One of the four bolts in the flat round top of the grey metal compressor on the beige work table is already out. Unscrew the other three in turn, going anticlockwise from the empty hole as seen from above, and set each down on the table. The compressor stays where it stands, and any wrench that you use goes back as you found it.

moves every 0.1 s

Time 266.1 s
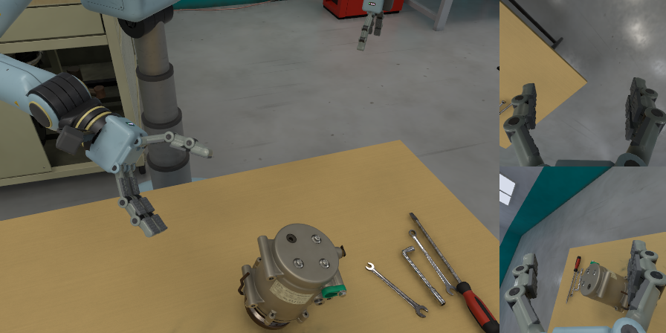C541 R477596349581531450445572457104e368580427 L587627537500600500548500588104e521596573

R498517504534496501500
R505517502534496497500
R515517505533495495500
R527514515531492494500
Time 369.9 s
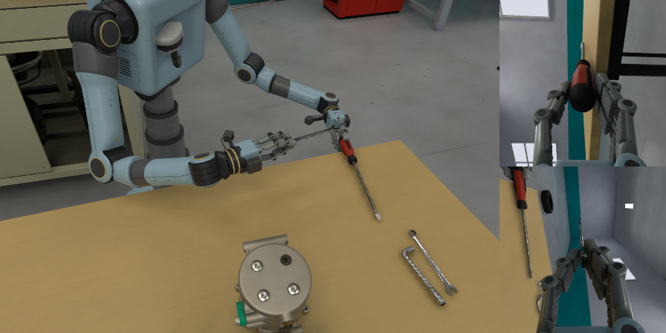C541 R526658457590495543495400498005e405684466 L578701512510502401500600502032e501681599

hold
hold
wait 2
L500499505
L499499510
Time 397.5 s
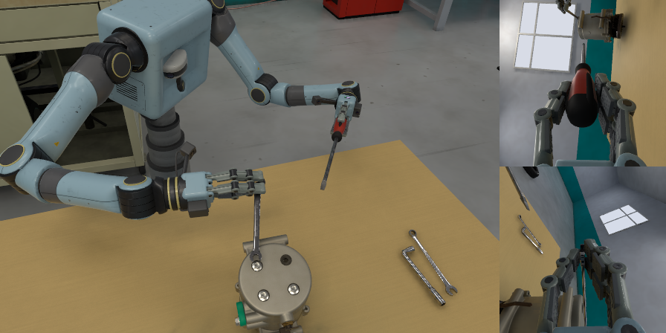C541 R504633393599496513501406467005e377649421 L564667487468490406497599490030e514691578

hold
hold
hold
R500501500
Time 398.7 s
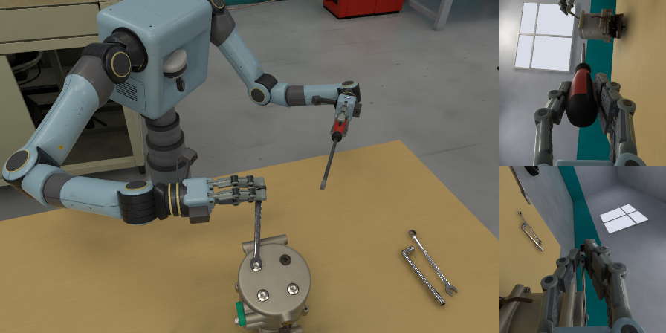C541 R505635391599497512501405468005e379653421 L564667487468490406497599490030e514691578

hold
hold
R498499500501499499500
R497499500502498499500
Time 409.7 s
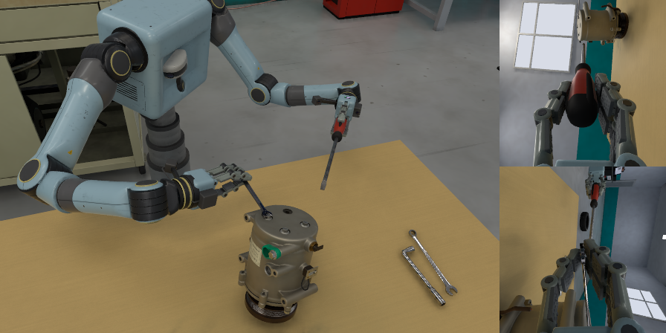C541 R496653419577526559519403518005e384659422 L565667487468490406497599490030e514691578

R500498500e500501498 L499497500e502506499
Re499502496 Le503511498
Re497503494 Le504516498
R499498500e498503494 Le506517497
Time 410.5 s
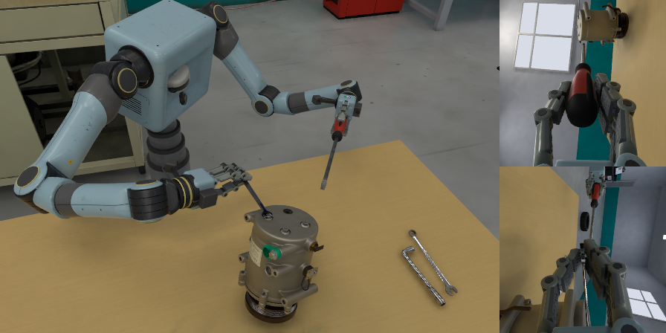C541 R496653419577526559519404518005e383662418 L565667487468490406497600491030e517702576

R500500500e499504496 L500500500e506515497
Re499503497 Le505512497
R500500500
hold
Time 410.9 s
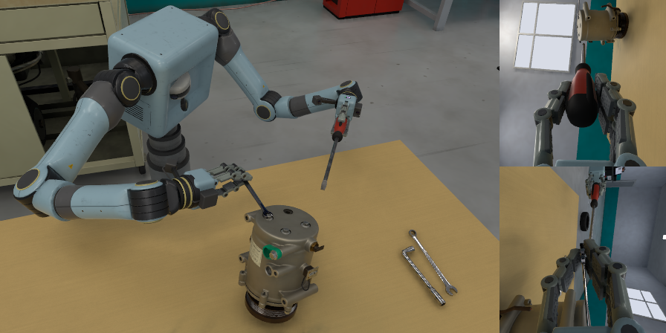C541 R496653419577526559519403518005e383663417 L565667487468490406497599490030e519707575

hold
hold
hold
hold
hold
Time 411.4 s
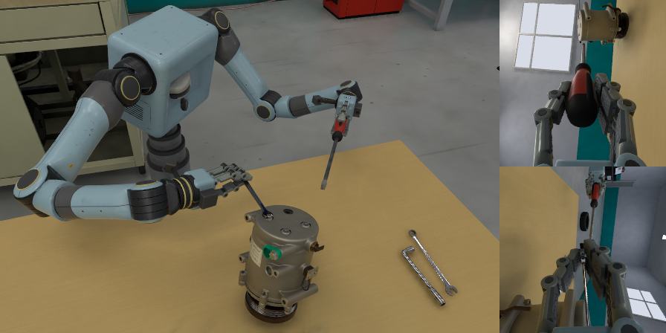C541 R496653419577526559519403518005e383663417 L565667487468490406497599490030e519707575

L498500485497503501500
L496500469494505503500
L495499458492506503500
L495499459492506503500
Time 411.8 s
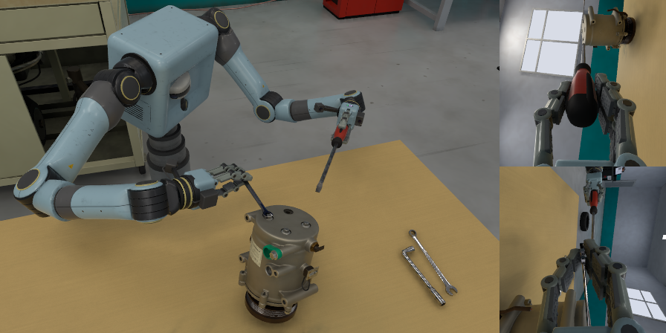C541 R496653419577526559519403518005e383663417 L564667477463483409493598484030e519703567

L495499460492506503500
L494499461492505503500
L491497463495503502500
L489496466
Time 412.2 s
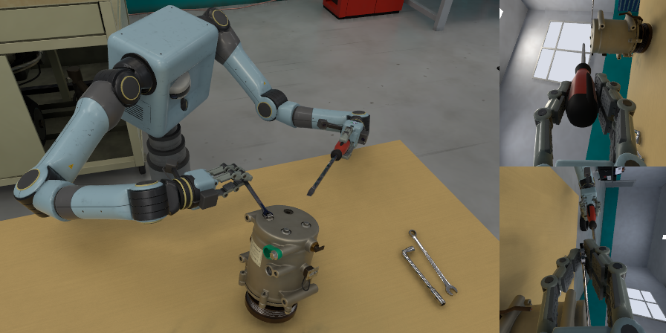C541 R496653419577526559519403518005e383663417 L561667462457472414488596475030e521694556

L487495468
L486495468
L486495468499500500500
L486494469
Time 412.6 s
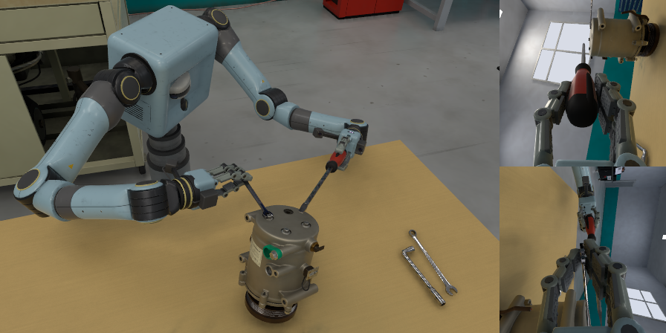C541 R496653419577526559519403518005e383663417 L556665449457472414488596475030e519687549

L486495469
L486495471
L491496481
hold
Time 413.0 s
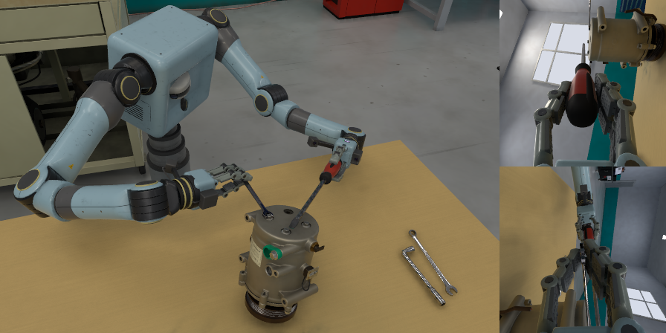C541 R496653419577526559519403518005e383664417 L550664437457471414488596474030e518680543

hold
hold
hold
L498500496
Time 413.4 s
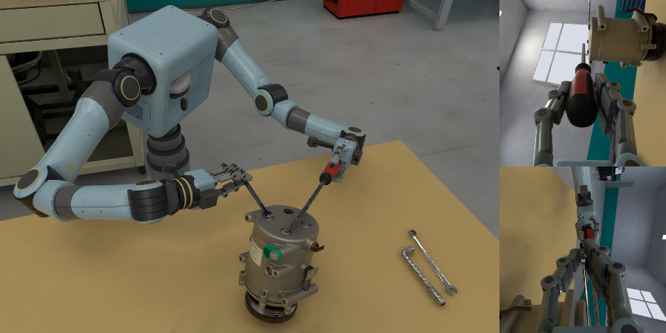C541 R496653419577526559519403518005e383663417 L551664437457472414488596474030e518680543

L497502492500500501500
L496503492
L498504495
L499503498
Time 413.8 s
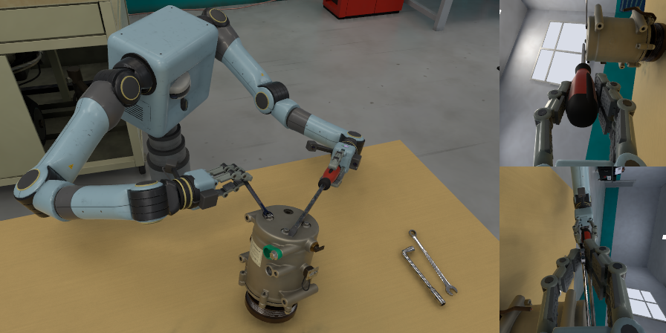C541 R496653419577526559519403518005e383664417 L550665435457472414487596475030e519677541

L499503499
L499503500e499504500
L499502500
hold
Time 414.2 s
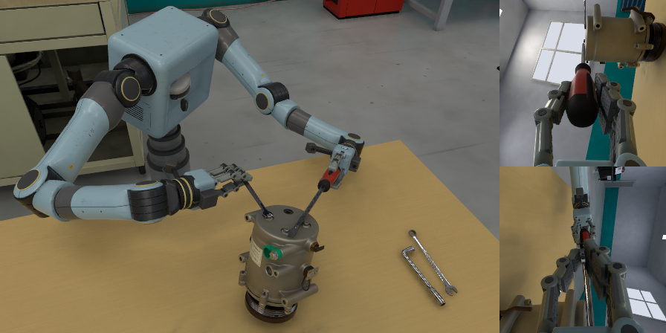C541 R496653419577526559519403518005e383664417 L550667434458471414487596474030e519678541

L499500500
hold
hold
hold
R499500500500500500500 L500499500501500499500
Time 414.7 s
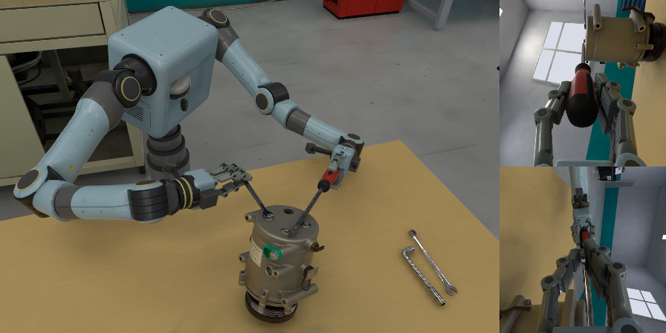C541 R496653419577526559519403518005e383664417 L550667434458471414487596474030e519678541

R499500500499500499500
L500499500502500499500
R500500499499500499500 L499500500502500499500
R500499498
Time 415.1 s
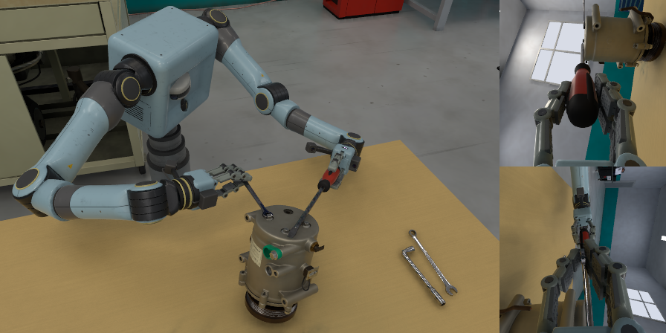C541 R496653419577526559518403519005e383663417 L550667434458472414488596475030e519678541

R501499497
R501499498
R501499498
R500499499501500501500 L500499500
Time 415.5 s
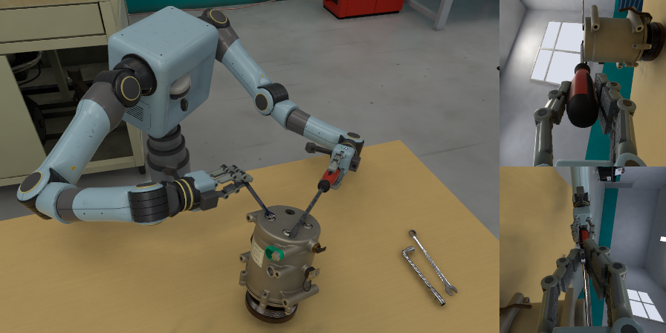C541 R496653418577526559517403519005e384665417 L550667434458472414488596475030e519678541

R500499499502501501500
hold
hold
R498499499500499501500
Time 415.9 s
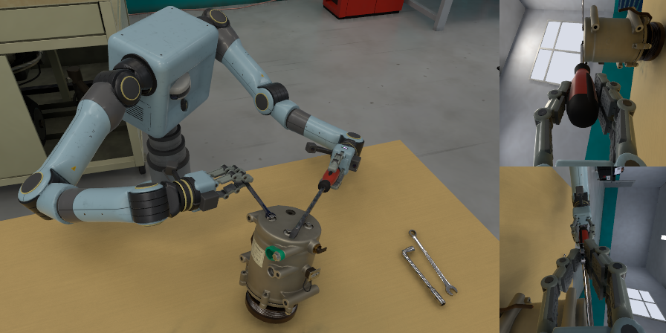C541 R496653418577525559518403518005e385666417 L550667434458473414488596475030e519678541

R496498499500497502500
R495498498501496502500
R494497498501496502500
R494497496501495501500
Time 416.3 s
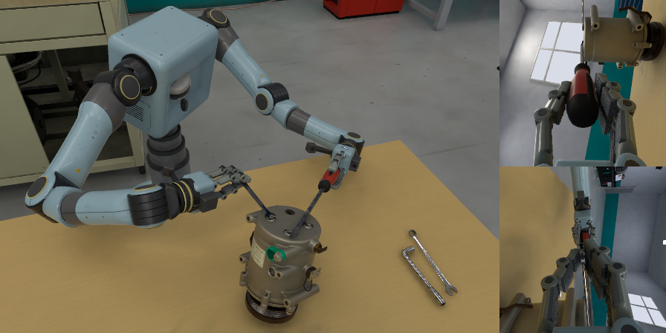C541 R495652417573527562519404519005e388668417 L550667434458473414488596475030e519678541

R493497496501495501500
R494498496501495501500
R494498496501496502500
R494498496501495502500
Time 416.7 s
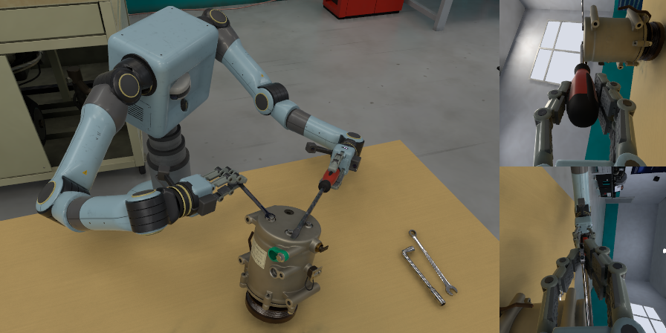C541 R492651416569527568519404519005e393671416 L550667434458473413488596476030e519678541

R494498496501495502500
R494497497501495502500
R493497497501495502500
R492497496501495502500
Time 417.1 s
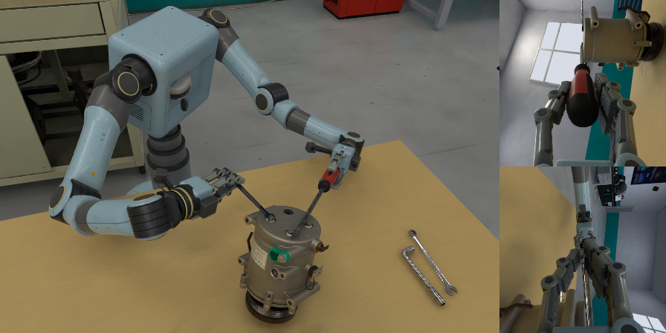C541 R491651414563528572520404519005e400674416 L549667434457473414488596476030e519678541

R491497495501495501500
R492497496501497501500 L502501501
hold
hold
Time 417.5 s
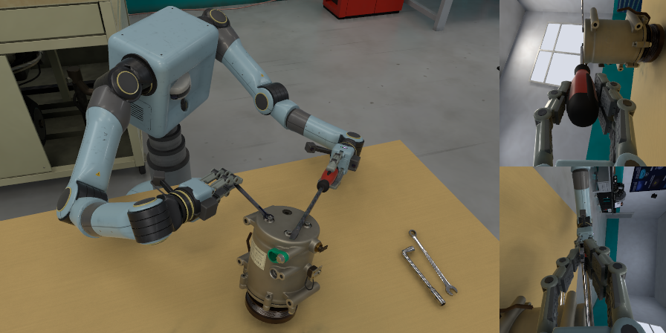C541 R490651414560528575520404519005e403674416 L549666434457473414489596475030e519678541

L503501501
hold
R495498497
hold
R494498496500498501500
R493497496501497501500
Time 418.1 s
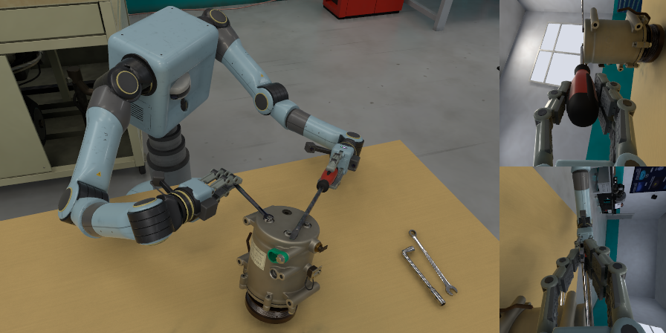C541 R490650414559528576520404520005e403675416 L549666434457473414489596475030e518678541

R492497495501497501500
hold
hold
hold
R497499499
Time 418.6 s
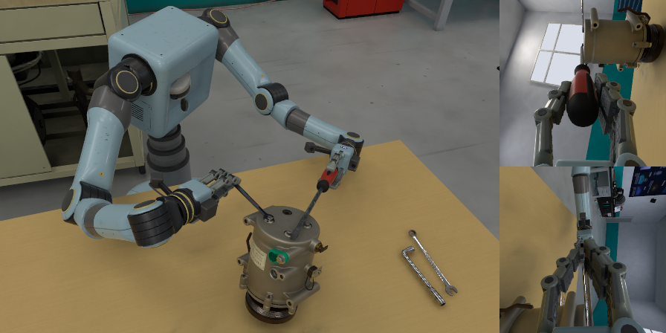C541 R489650413557528577520404519005e405675416 L549666434457473414488596475030e518678541

R499500500
R500501501500501500500
R501501502500503499500
R501501502500504499500
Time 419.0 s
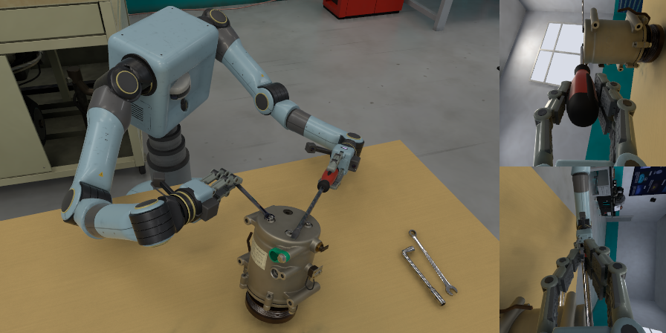C541 R490651414558527577520404520005e404675416 L549667434457472414488596475030e519678541

R502500501500504500500 L501499499
R501500501500503500500
hold
R499500500
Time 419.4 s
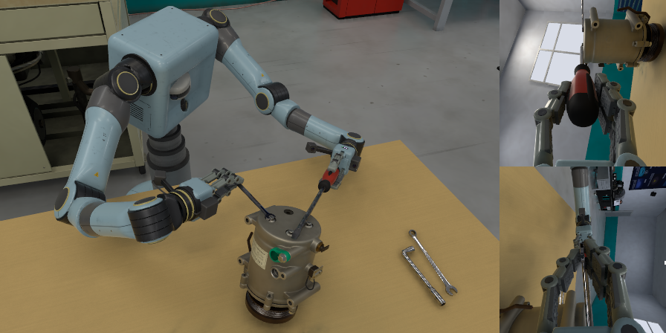C541 R491651414561527574519404519005e401675416 L549667434457473414488596475030e519678541

hold
hold
hold
R503499502500503500500
R507499504500505499500
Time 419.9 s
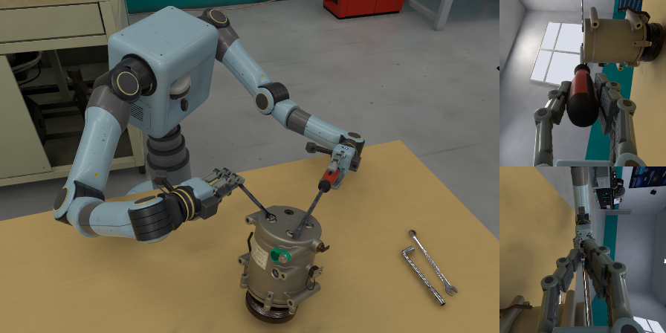C541 R491651415563527573519404519005e401674416 L550667434457473414488596476030e519678541

R508499505500507498500
R507500504499507497500
R506501503498506498500
R504501502498504498500
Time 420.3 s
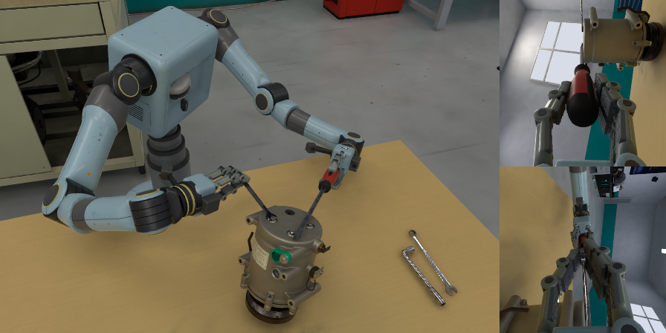C541 R495651416570526567518404519005e395673417 L550667434458473414488596476030e519678541

R502500501
R500499501500501499510
R500499501500501500507
hold
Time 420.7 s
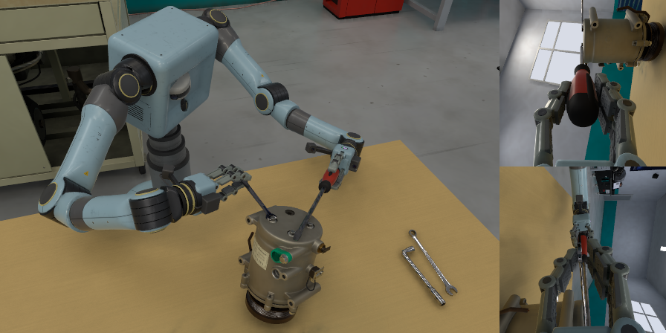C541 R495651416571526566518403519013e393672417 L550667434458473414488596476030e519678541

hold
R501500501
R506502508500502500500
R511504514500503499500
R509503512
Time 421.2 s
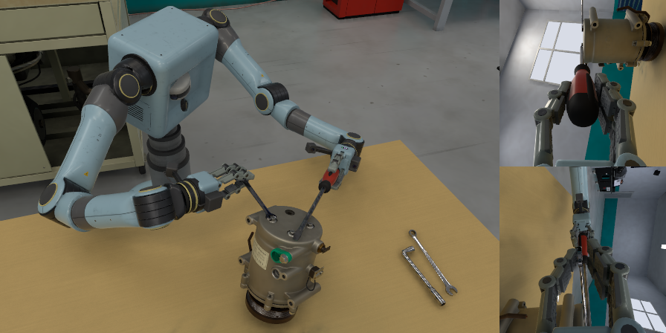C541 R497652419572526564518403519013e393673417 L550667434458473414488596476030e519678541

hold
hold
hold
R499499501500500500487
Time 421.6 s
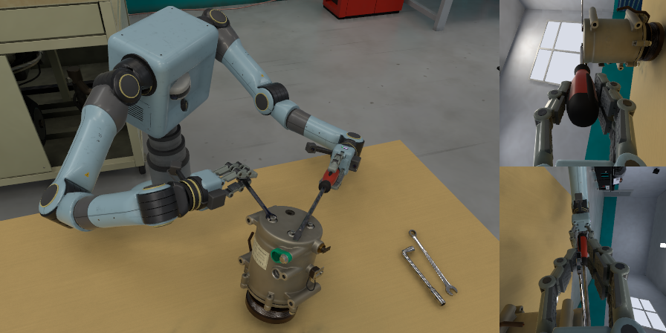C541 R498653420573525564517403519013e393674417 L550667434458473414488596476030e519678541

hold
hold
hold
hold
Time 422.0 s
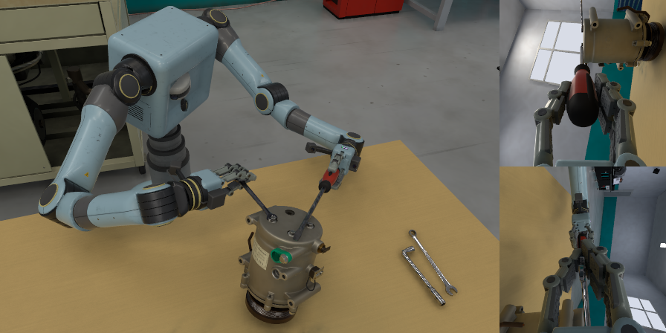C541 R498653420573525564517403519000e393673417 L550667434458473414488596476030e519678541

hold
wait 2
R498499499499501501500
R495498497499501502500
R493497496
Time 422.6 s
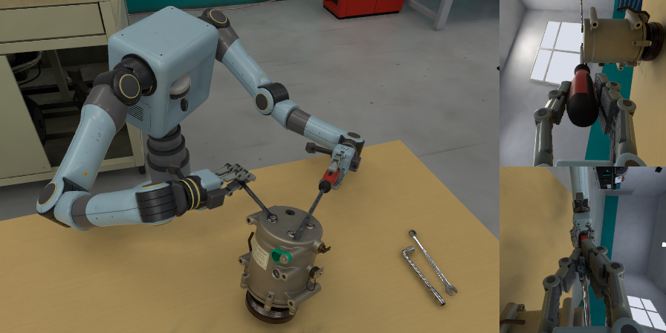C541 R498653420573527563519404519000e392672417 L550667434458473414488596476030e519678541

R492497497500500501500
R493498498500499501500
R493498498
R493497498
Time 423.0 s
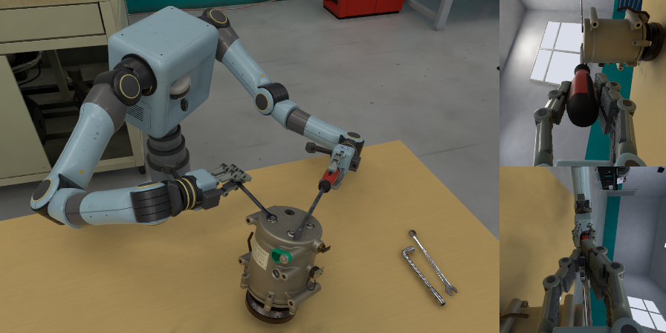C541 R495652419572528563520404519000e390670417 L550667434458473414488596476030e519678541

R492497498 L500499501
R492497497
R493497497
R494497497
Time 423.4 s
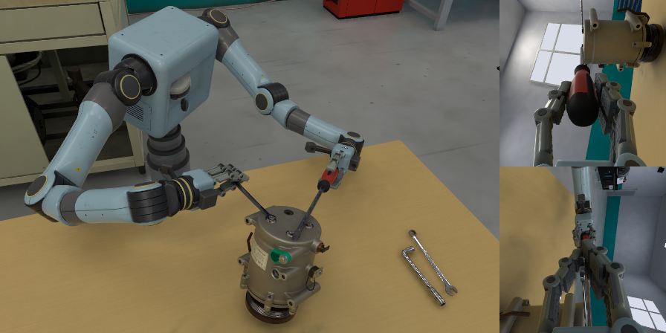C541 R494652418572528563520404519000e388667416 L549666434457473414489596476030e519678541

hold
hold
R494497498
R493497497500499501500
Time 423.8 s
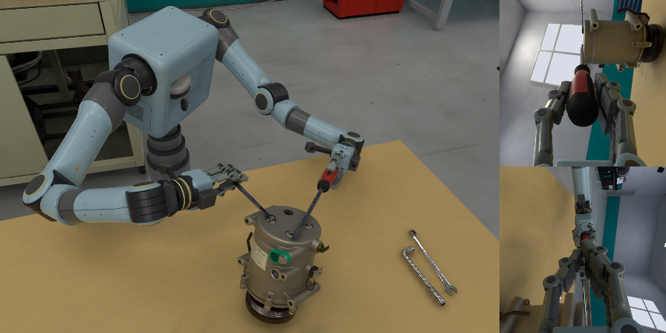C541 R494652418572528563520404519000e387667416 L549666434457473414489596476030e518678541

R492497497500498501500
R492497497
hold
R494497498500499500500
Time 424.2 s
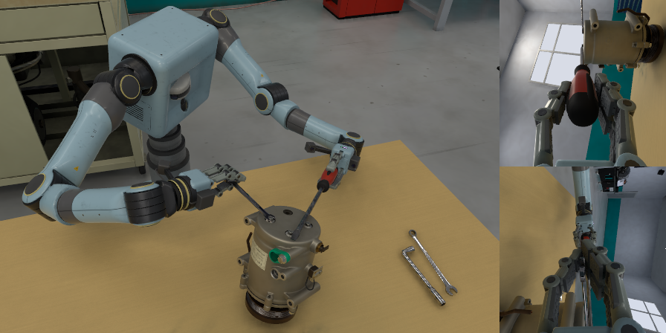C541 R492651418571528564521404520000e387666416 L549666434456473414489596476030e518678541

hold
hold
R494497496
R492497495500499500500
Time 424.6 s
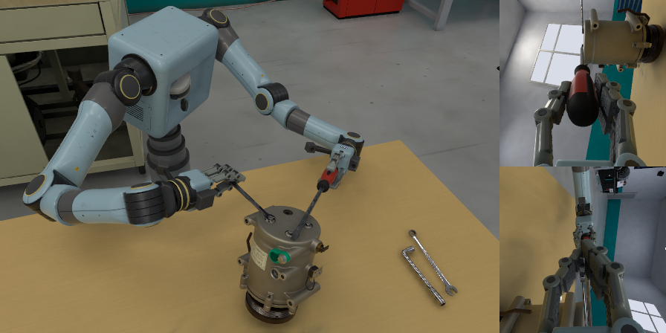C541 R492651418571528565520404520000e387667416 L549666434456473414488596476030e518678541

R491497494
R490497493500499501500
R490497493
R491497493500499501500
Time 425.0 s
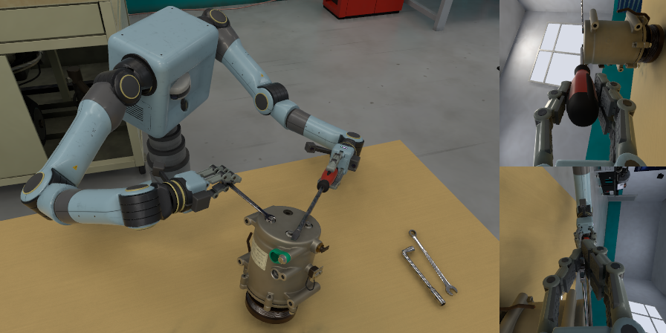C541 R490651416570529566521404520000e386665416 L549666434457473414488596476030e518678541

R492497493 L503501501
R492497493501499500500
R491497492
R492497493500499500500
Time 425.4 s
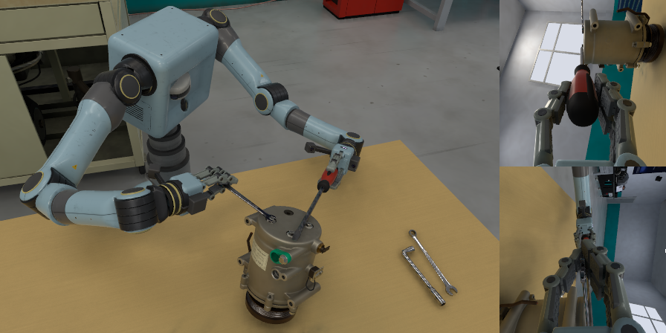C541 R488650414569528567520404520000e386665416 L549667434457473414488596476030e518678541

R494498494
hold
hold
hold
R494497495
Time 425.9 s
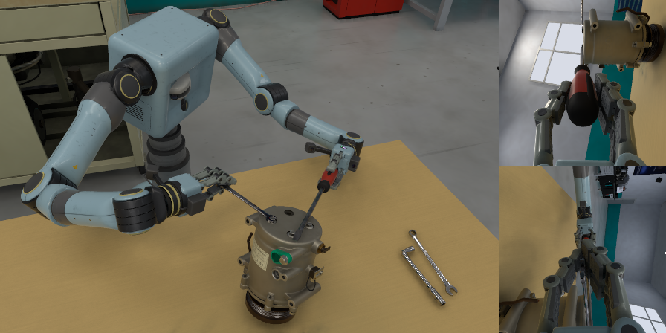C541 R487650414568529567520404520000e387665416 L549667434457473414488596476030e518678541

R491496492500500501500
R490496490500499501500
R490496489
R491496489501499500500
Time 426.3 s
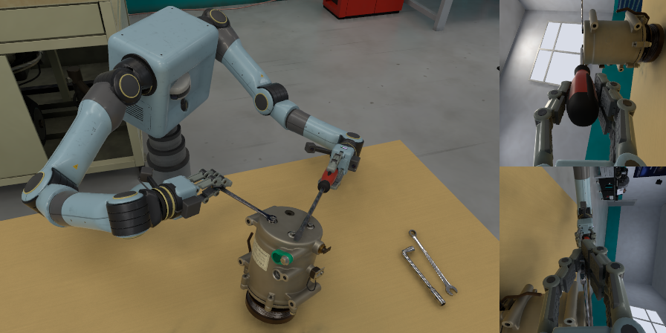C541 R484649411567529568521404520000e387664416 L549667434457473414488596476030e518678541

R492496489
R492496489
R493496489500500501500
R493496489500499501500
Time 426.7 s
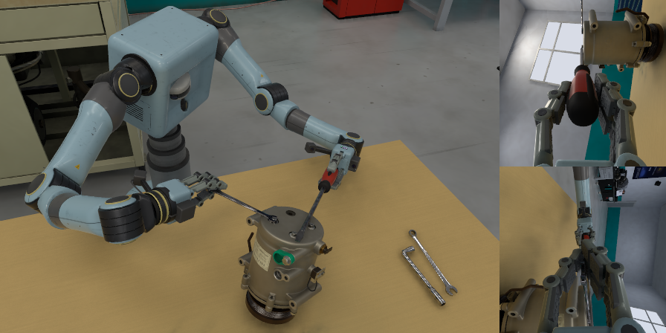C541 R482647407566529569521404520000e389665415 L549667434457473414488596476030e518678541

R494496490
hold
hold
hold
R496497495
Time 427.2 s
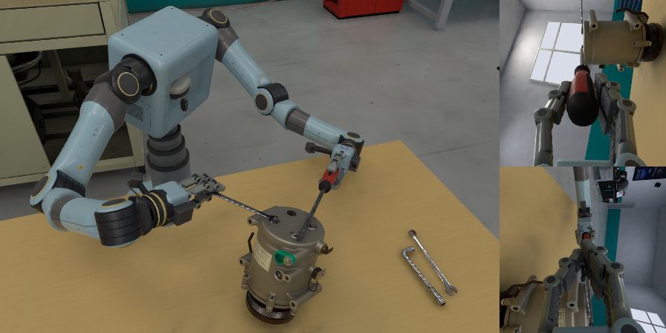C541 R481647405566529570521404520000e392666415 L549667434458473414488596476030e518678541

R494494492
R494492490
R495493490
R495494490500500500500
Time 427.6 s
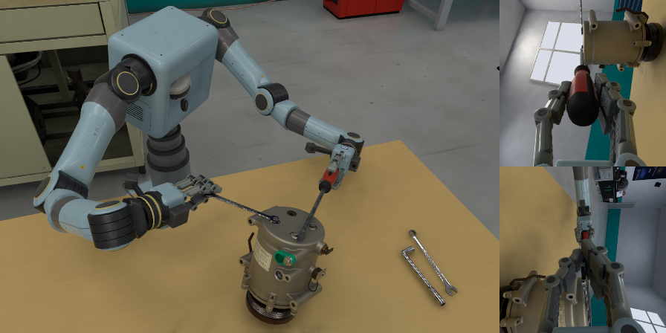C541 R479645402566529570521404520000e394665414 L549667434458473414488596476030e519678541

R495495490
R496495490
R497496491500499500500
R497496491
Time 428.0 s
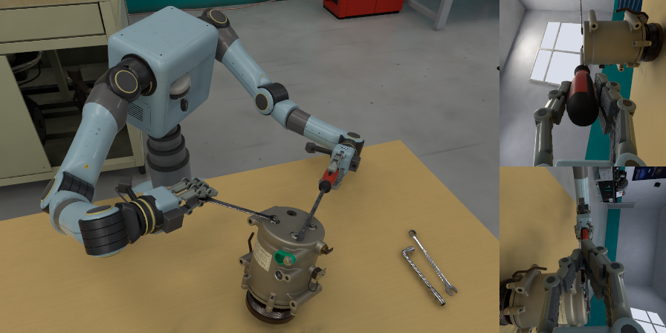C541 R478643398566529570521404520000e399665414 L549667434457473414488596476030e519678541

R497496490
R498496490
R498496490
R499497490
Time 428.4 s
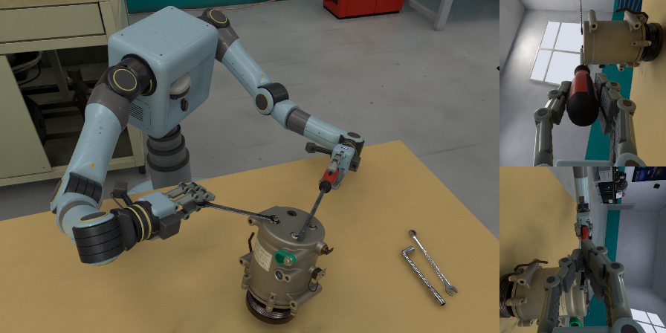C541 R477642393565529570521404520000e404665413 L550667434458473414488596476030e519678541

R499497491
R499498495500500501500
hold
R500499500500500500500
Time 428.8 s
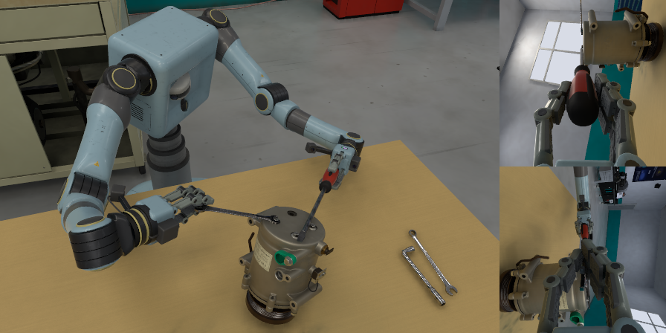C541 R476641391565529571521404520000e407664412 L550667434458473414488596476030e519678541

hold
hold
R499499501
R499498501500500500510
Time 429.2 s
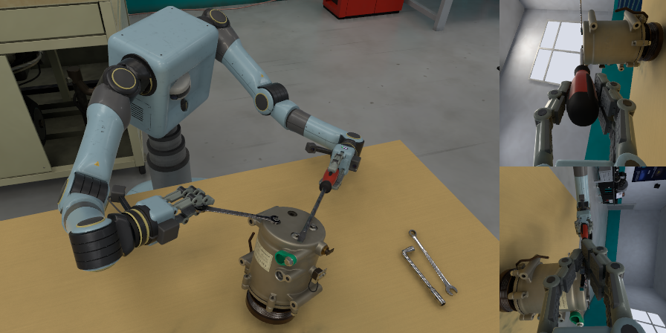C541 R477641391565529571521404520000e407664412 L550667434458473413488596476030e519678541

R500498501500500500507
R502497500500501500500
R503496499499502499500
R503495499499503499500
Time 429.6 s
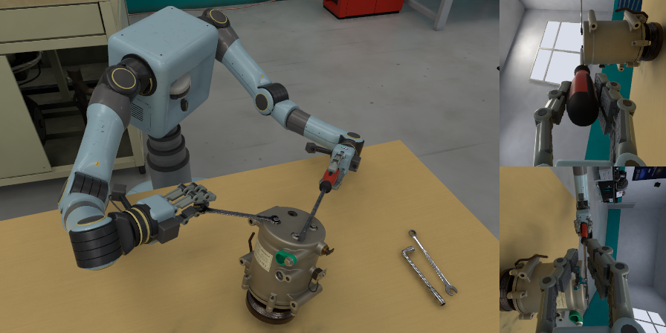C541 R477641391565529570521404520013e408663412 L550667434458473413488596476030e519678541

R505496497499504499500
R507498494499504499500
R507499494 L500499501500501500500
hold
